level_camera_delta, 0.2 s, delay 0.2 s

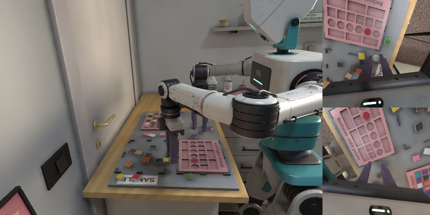R 157 427 869, -1 100 0, -81 0 58, 38. L 19 432 648, -1 100 0, 28 0 -96, 28. Base. Camera 509, -2 34 94, 100 5 0

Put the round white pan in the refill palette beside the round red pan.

R520512571501500499500 L571503564500443499495 B500500500
